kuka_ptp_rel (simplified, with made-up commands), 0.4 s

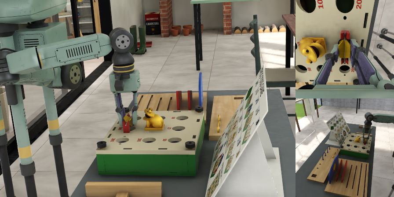R joints 104 105 -72 123 -68 96 112, 518 -239 114, 1 0 -100, -100 0 -1, 25. Torso joints 564. Base. Camera 876 -1640 611, -20 94 -29, 98 18 -7

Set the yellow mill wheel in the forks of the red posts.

PTP_REL {A1 0.01, A2 -0.04, A3 -0.09, A4 0.04, A5 -0.07, A6 -0.06, A7 0.00}
GRIP(39.2)
